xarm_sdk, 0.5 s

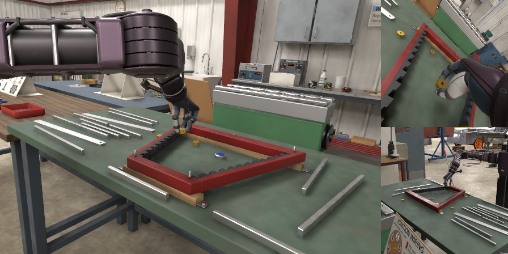R 535 -383 116, 1 0 -100, 95 -32 1, 19, tips 13 23 104, 20 55 105, 6 54 105, -8 35 47, -18 35 43. Base. Camera -178 -647 335, 91 30 -27, 33 -94 7
arm.set_servo_cartesian([535.0, -382.5, 115.6, 179.6, 0.0, 71.4])
arm.set_gripper_position(196)
arm.move_thumb(13.0, 23.0, 104.1)
arm.move_index(20.4, 54.6, 105.2)
arm.move_middle(5.6, 53.8, 105.2)
arm.move_ring(-8.1, 35.3, 47.3)
arm.move_little(-18.3, 35.3, 42.5)
base.move(0.0, 0.0, 0.0)

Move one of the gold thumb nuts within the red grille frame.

arm.set_servo_cartesian([504.1, -262.6, 112.1, 180.0, -0.1, 83.5])
arm.set_gripper_position(43)
arm.move_thumb(13.1, 33.6, 101.3)
arm.move_index(19.6, 49.8, 104.0)
arm.move_middle(5.3, 47.8, 103.0)
arm.move_ring(-8.2, 34.7, 48.0)
arm.move_little(-17.8, 34.6, 43.0)
